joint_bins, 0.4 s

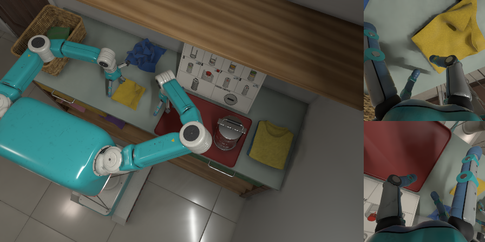R joints 108 80 -102 117 107 -75 -17, 411 -310 154, 1 0 -100, 34 94 0, 44, tips 0 -29 123, 92 0 112, 0 29 124, -93 0 111. L joints 87 24 -75 87 -93 88 -3, 444 12 66, -1 1 -100, 13 -99 -1, 32, tips 0 23 123, 96 0 108, 0 -23 123, -95 0 110. Torso joints 380. Base. Camera -44 -583 1330, 31 14 -94, 40 -92 0

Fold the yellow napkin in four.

128 128 128 128 128 128 128 90 128 128 128 128 128 128 128 128 128 128 128 128 121 125 121 132 119 119 119 65 128 128 128 128 128 128 128 128 128 128 128 128 128 128 128 128
